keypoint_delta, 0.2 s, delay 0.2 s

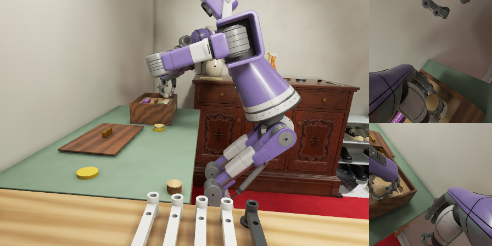R -88 116 1509, 0 100 -1, -92 0 -38, 26, tips 15 26 124, 24 67 125, 6 68 125, -10 40 66. L -90 208 1334, -11 99 -9, 90 6 -43, 27, tips 15 -25 124, 24 -68 125, 6 -67 125, -10 -43 56. Base. Camera 1072, 1 27 96, 100 -4 0

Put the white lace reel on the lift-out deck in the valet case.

R500500500504500502496500498t500500501i500500500m500500500r500500500 L503506496484499510511500497t499490498i499506499m500504499r500501501 B500500500
